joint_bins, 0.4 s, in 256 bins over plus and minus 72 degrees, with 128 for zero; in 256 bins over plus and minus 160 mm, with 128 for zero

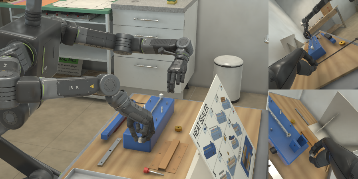R joints 117 71 -111 106 76 -51 31, 543 -339 86, 0 0 -100, 98 19 0, 7, tips 15 35 124, 23 55 125, 6 57 125, -10 40 60, -21 39 54. L joints 81 26 -57 49 120 -87 -82, 603 119 69, -6 -37 -93, 15 91 -38, 0, tips 13 -42 124, 24 -48 125, 6 -53 124, -10 -42 60, -22 -41 54. Torso joints 174. Base. Camera 735 -1506 753, -16 91 -39, 98 17 -1

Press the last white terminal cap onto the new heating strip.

140 125 126 130 134 120 130 0 128 129 128 128 128 128 128 127 128 128 129 127 127 129 126 128 128 128 129 128 128 129 0 128 128 128 128 128 128 128 128 128 128 128 128 128 128 128 126 128 128 128
